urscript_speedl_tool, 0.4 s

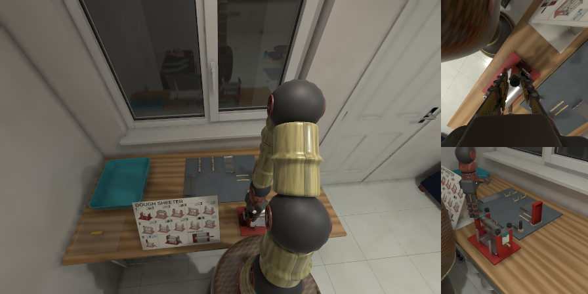R 162 910 358, 1 100 0, -72 1 69, 31. Base. Camera 1094, 0 74 67, 100 0 0

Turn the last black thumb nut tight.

speedl(in_tool([-0.001, 0.001, 0.001, 0.00, 0.00, 0.00]), a=5)
rq_move(255)
set_base([0.000, 0.000, 0.000])
